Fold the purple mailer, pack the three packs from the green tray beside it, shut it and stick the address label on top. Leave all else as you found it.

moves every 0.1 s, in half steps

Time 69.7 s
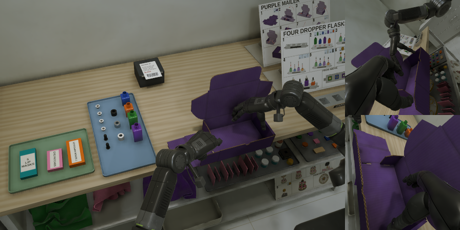C548 R573734457499600503408498539096t515488623i521606624m504606626r488606621l472604602e660721420 L534725416531584544431552450034t515487625i515420625m506456575r490460566l479461560e481720316

R498584499488510501500 L500520482498506478500
R503596499 L505528496499506477500
R504578500 L510532507499508477500
R503550499502500501500 L512534516498506478500
R501534498 L517540523499504486500
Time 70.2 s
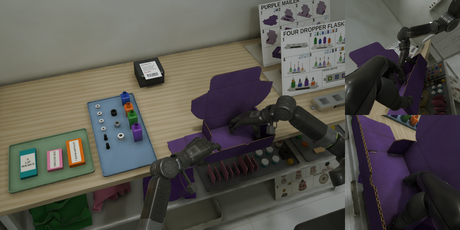C548 R573752457499600500409499542096t515488623i521606624m504606625r488606621l472604602e662731416 L535732416548578541439563452034t515487625i515420625m506456575r490460566l479461560e484728314

R504532497 L520544522
R504532497 L514530516
Rt501500500
hold
Rt502501501m500502501
Rt502502501 L502498501
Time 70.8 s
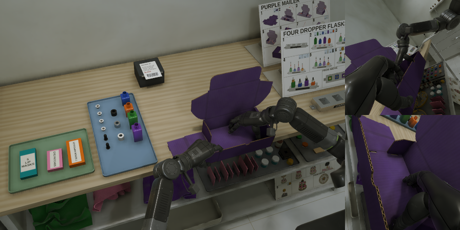C548 R573752457497600502409496542096t514486622i521606624m504605624r488606621l472604602e662732415 L538738419550576540440565453034t515487625i515420625m506456575r490460566l479461560e487733317

hold
R505530498t502502501m500503501
L504496502
Rt502503501m500503502
Rm500504502
hold
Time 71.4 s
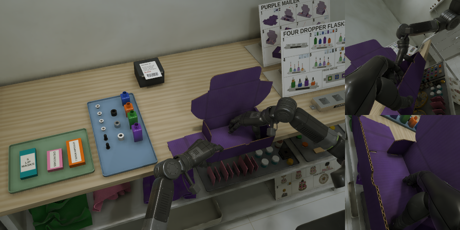C548 R573752457497600502409496542096t515487623i521606624m504605625r488606621l472604602e662732415 L538738419550576541440565453034t515487625i515420625m506456575r490460566l479461560e487733317

Rt502503501
hold
Rm500504500 L493500517498504499500
Rt502503501 L481500540497510501500
L480500562499512502500e515498574
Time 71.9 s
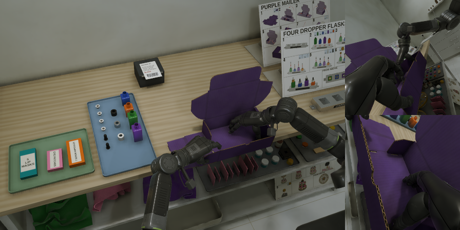C548 R573752457497600502409496542096t515487623i521606624m504606625r488606621l472604602e662732415 L536738424552577538438564455034t515487625i515420625m506456575r490460566l479461560e488733321

Rt503503501m499504500 L491500572498512504500
Rm499505500 L511500574498512504500
Rt503504501 L529500570498512504500t499499500
L546500559498512504500
L558500545499514502500
